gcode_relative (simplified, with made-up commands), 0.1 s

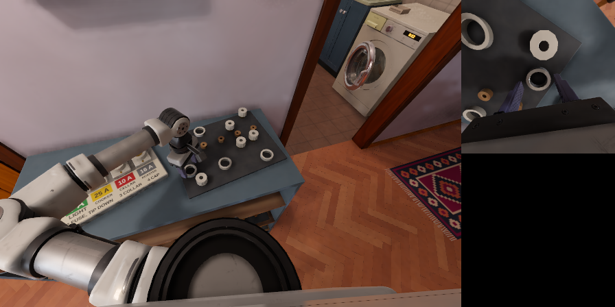R 618 125 842, -1 0 -100, -89 45 1, 62. Base. Camera 244 -5 1418, 60 -4 -80, -6 -100 0

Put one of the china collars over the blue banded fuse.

G91 G1 X0.2 Y-0.2 Z-5.2
